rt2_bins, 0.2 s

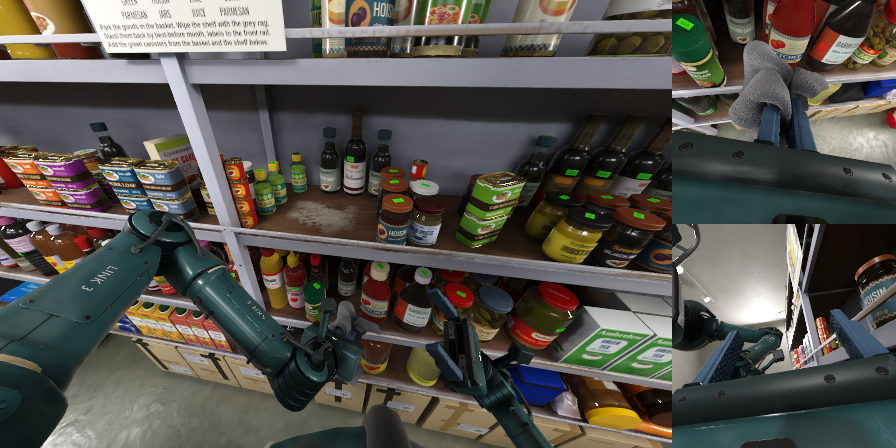R 364 -115 1083, 12 65 75, 98 -18 -1, 100. L 389 37 942, 71 -25 -66, -32 -95 1, 10. Base. Head 10 35. Camera 116 15 1440, 81 14 -57, 17 -98 0

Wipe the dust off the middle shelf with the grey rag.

0 128 128 128 128 128 128 23 129 132 161 129 131 133 240 128 128 128 128 128
